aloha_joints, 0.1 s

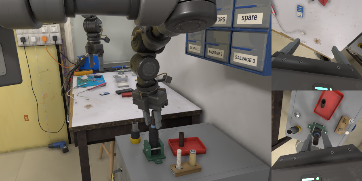R joints 88 29 -112 109 -64 -19 153, 506 -185 124, 20 6 -98, 26 -97 0, 33. L joints 107 41 -118 97 -72 11 144, 541 344 238, 0 0 -100, 0 -100 0, 110. Torso joints 745. Base. Camera 72 -749 460, 52 80 -29, 83 -55 -3
[1.875, 0.716, -2.068, 1.686, -1.253, 0.194, 2.515, 1.00, 1.544, 0.500, -1.946, 1.907, -1.110, -0.335, 2.672, 0.30, 0.745, 0.000, 0.000, 0.000]

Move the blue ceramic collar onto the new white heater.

[1.875, 0.716, -2.068, 1.686, -1.253, 0.194, 2.514, 1.00, 1.543, 0.499, -1.946, 1.906, -1.110, -0.335, 2.671, 0.26, 0.745, 0.000, 0.000, 0.000]
